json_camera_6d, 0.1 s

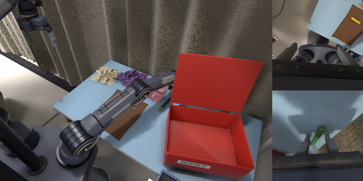R 372 47 1136, 61 61 51, 18 -73 66, 41. L -432 -220 796, 0 70 72, 98 13 -13, 110. Base. Camera 868, 0 -70 -72
{"right": {"position": [0.372, 0.047, 1.136], "rotation": [-0.773, 0.310, 0.554, 0.180, -0.730, 0.659], "gripper": 0.041}, "left": {"position": [-0.432, -0.220, 0.796], "rotation": [0.182, -0.704, 0.686, 0.983, 0.131, -0.126], "gripper": 0.110}, "base": [0.000, 0.000, 0.000]}

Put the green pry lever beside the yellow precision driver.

{"right": {"position": [0.373, 0.048, 1.137], "rotation": [-0.773, 0.311, 0.554, 0.179, -0.730, 0.660], "gripper": 0.041}, "left": {"position": [-0.432, -0.220, 0.796], "rotation": [0.182, -0.704, 0.687, 0.983, 0.131, -0.126], "gripper": 0.110}, "base": [0.000, 0.000, 0.000]}
